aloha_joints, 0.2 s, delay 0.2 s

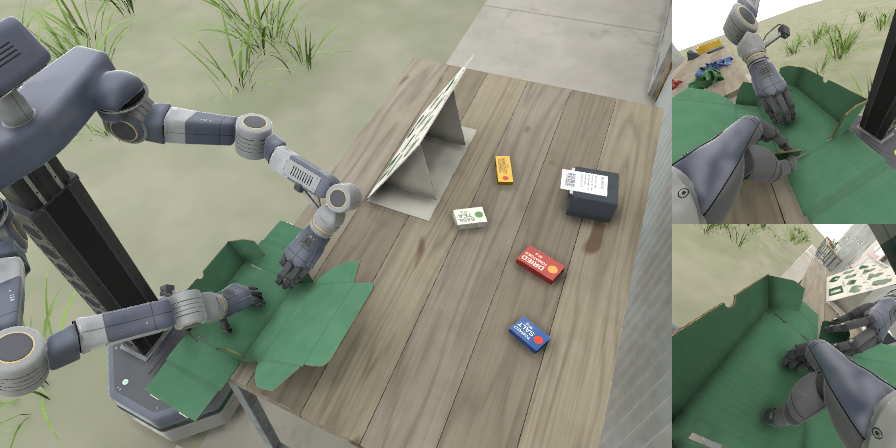R joints 29 85 -111 84 116 -39 -49, 462 -14 837, 1 0 -100, 5 100 0, 74, tips 15 3 125, 21 90 126, 4 92 125, -12 94 122, -28 95 107. L joints 20 76 -81 31 116 -101 -81, 528 150 882, -37 1 -93, 17 98 -5, 26, tips 22 -42 123, 23 -60 125, 4 -106 125, -13 -107 122, -28 -103 103. Torso joints 551. Base. Camera 1052 -436 1922, -35 54 -76, 89 45 -9
[0.354, 1.329, -1.411, 0.540, 2.025, -1.760, -1.414, 0.27, 0.022, -0.042, 0.123, 0.023, -0.060, 0.125, 0.004, -0.106, 0.125, -0.013, -0.107, 0.122, -0.028, -0.103, 0.103, 0.509, 1.490, -1.944, 1.472, 2.027, -0.677, -0.851, 0.77, 0.015, 0.003, 0.125, 0.021, 0.090, 0.126, 0.004, 0.092, 0.125, -0.012, 0.094, 0.122, -0.028, 0.095, 0.107, 0.551, 0.000, 0.000, 0.000]

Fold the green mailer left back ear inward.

[0.348, 1.331, -1.411, 0.529, 2.026, -1.763, -1.418, 0.11, 0.021, -0.048, 0.121, 0.021, -0.046, 0.121, 0.004, -0.107, 0.125, -0.013, -0.106, 0.121, -0.028, -0.104, 0.102, 0.501, 1.478, -1.961, 1.458, 2.017, -0.677, -0.854, 0.80, 0.015, 0.002, 0.125, 0.021, 0.092, 0.125, 0.004, 0.093, 0.125, -0.012, 0.095, 0.122, -0.028, 0.096, 0.107, 0.550, 0.000, 0.000, 0.000]
